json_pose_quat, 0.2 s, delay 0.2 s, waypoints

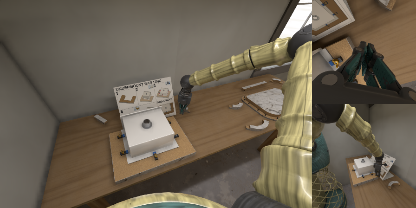R 707 -421 960, 1 0 -100, -63 -77 -1, 3. Base. Head -19 41. Camera 130 -28 1609, 71 -24 -66, -32 -95 0
{"arm": {"position": [0.707, -0.421, 0.960], "rotation": [0.001, -0.941, 0.337, -0.007], "gripper": 0.003}, "base": [0.000, 0.000, 0.000], "head": [-0.329, 0.720]}

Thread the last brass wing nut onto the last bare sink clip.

{"arm": {"position": [0.603, -0.353, 0.960], "rotation": [0.003, -0.998, 0.068, -0.002], "gripper": 0.000}, "base": [0.000, 0.000, -0.001], "head": [-0.321, 0.729]}
